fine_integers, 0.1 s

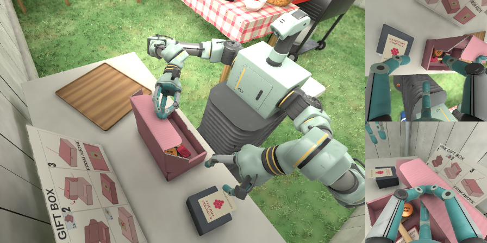R 570 -29 1026, 69 66 -29, 62 -75 -24, 2, tips 0 -8 146, 5 1 146, -13 2 147. L 536 230 1041, 23 -41 -88, 62 -63 46, 76, tips 0 46 146, 39 -23 146, -40 -23 146. Base. Camera 781 298 1534, -41 -43 -81, -81 58 10
56990,-2890,102585,-20734,-5450,-13883,185,0,-761,14625,541,141,14589,-1336,242,14734,53637,22972,104098,24670,9690,891,7575,0,4614,14648,3946,-2273,14628,-3982,-2293,14633,0,0,0

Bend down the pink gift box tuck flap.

57332,-2896,101183,-20427,-6674,-14732,0,0,139,14025,-659,-359,13689,364,-358,13734,53686,22965,104066,24669,9693,882,7620,0,4667,14615,3971,-2300,14632,-4027,-2281,14599,-6,-2,-6
